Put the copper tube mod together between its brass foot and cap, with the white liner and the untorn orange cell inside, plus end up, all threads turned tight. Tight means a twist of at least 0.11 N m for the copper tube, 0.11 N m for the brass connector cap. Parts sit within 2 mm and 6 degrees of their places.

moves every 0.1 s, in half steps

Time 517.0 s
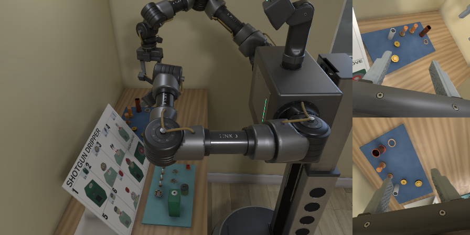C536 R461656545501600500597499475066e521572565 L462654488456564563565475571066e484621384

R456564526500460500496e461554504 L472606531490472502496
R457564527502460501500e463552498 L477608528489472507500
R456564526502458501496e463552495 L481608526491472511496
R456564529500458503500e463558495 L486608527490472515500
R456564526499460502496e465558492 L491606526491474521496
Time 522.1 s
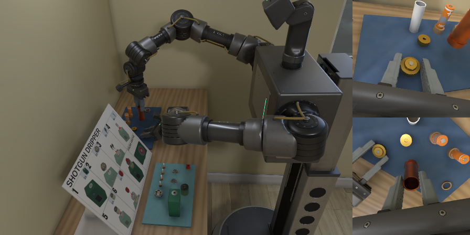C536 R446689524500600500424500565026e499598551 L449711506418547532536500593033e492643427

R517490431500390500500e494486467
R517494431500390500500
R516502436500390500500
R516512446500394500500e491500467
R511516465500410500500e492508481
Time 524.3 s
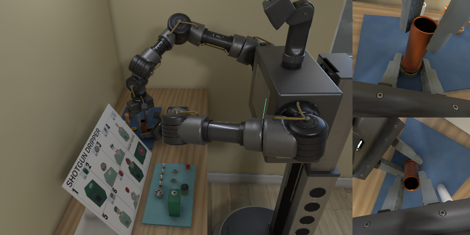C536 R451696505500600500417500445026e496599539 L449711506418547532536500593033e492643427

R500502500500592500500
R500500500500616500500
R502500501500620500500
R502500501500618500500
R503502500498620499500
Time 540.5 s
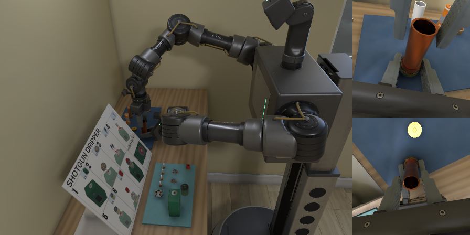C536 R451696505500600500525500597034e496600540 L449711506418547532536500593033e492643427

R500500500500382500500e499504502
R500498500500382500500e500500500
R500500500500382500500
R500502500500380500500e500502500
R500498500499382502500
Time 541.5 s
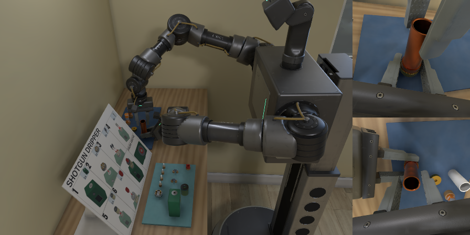C536 R451696505500600500401500485034e496600540 L449711506418547532536500593033e492643427

hold
R500500500500500500488
hold
hold
hold
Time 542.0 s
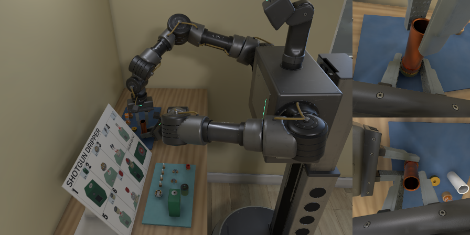C536 R451696505500600500401500483026e496600539 L449711506418547532536500593033e492643427

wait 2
R500500500498508499495
R500500500498546499500
R500500500500590500500
R500500500500614500500
R501500498500616500500
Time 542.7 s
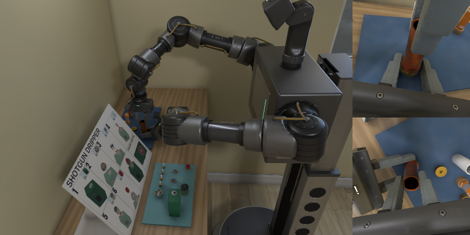C536 R450696505500600500406500534026e495603541 L449711506418547532536500593033e492643427

R501500498500618500500
R501500498500618500500
R501500498498618499500e497512503
R501500498498618499500e500502503
R501500498498618499500e500498500
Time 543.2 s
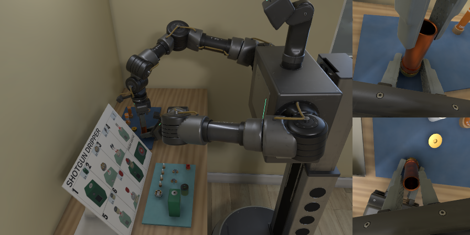C536 R450696505500600500482500598026e494607543 L449711506418547532536500593033e492643427

R501500498500618500500e500500500
R501500498500616500500e500500500
R501500498500618500500e502500504
R501500498498620499500e500502503
R501500498498618499500e500500500
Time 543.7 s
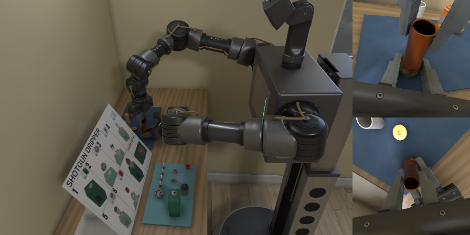C536 R451696505500600500576500565026e494607543 L449711506418547532536500593033e492643427

R501500498500618500500e500502500
R501500498500616500500e500500500
R501500498500616500500e500500500
R501500498498618499500e500498500
R501500498498618499500e498504499
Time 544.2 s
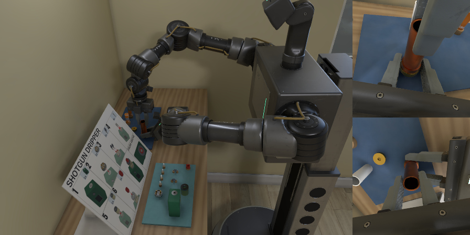C536 R451697505500600500594500467026e495607543 L449711506418547532536500593033e492643427

R501500498498616499500e500500500
R500500497500604500500e500500497
R500500497500590500500e500498497
R500500497498574499500
R500500500498560499500
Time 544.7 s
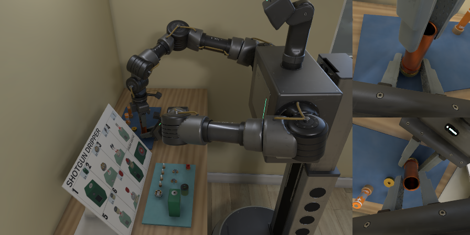C536 R451697505500600500536500407026e494608543 L449711506418547532536500593033e492643427

R500500500498546499500
R500500500500534500500
R501500498500520500500 L500500500500500500500
hold
hold
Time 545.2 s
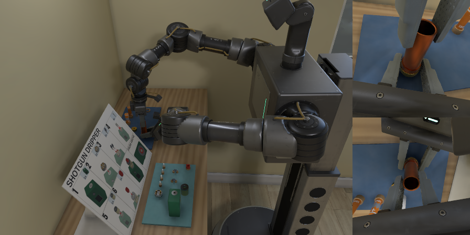C536 R451697505500600500512500401026e494609544 L449711506418547532537500593033e492643427

R500500500498500499511
hold
hold
R500500500500502500500
R500496500e501488496
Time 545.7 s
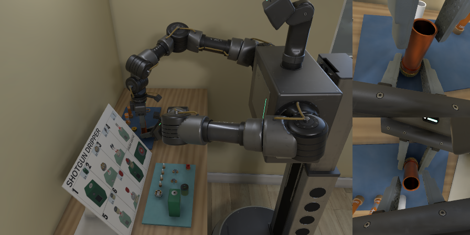C536 R451697505500600500512500401037e494610544 L449711506418547532536500593033e492643427

R500486500e504476495
R498472499500494500500e506464492
R498468499500466503500e510460498
R497472500502432507500e510460498
R491480505505404509500e510466500
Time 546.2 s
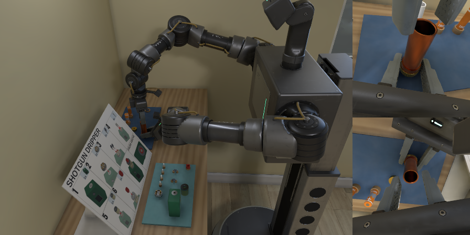C536 R450691505498600500534501406037e496601543 L449711506418547532536500593033e492643427

R484484507509390515500e512464502
R474490510512384517500e512466502
R464492512514384517503e509478502
R452496518517384517500e502500507
R444498521522384518500e500510513
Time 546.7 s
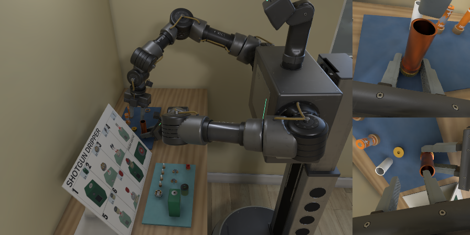C536 R443688508483599502596517479040e498596543 L449711506418547532536500593033e492643427

R443502523524384517500e497516513
R445504522529384518500e498512512
R449506521532386518500e499516514
R456506516536388519500e499520520
R466510511539388519500e499522523
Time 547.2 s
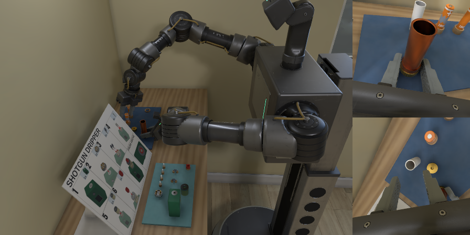C536 R429689513466594501564522573040e498599547 L449711506418547532536500593033e492643427

R474512507542390519500e503518525
R482514506537408518500e503526531
R490514502529430516503e503532534
R497512500517460511500e503526525
R498502499506484505500
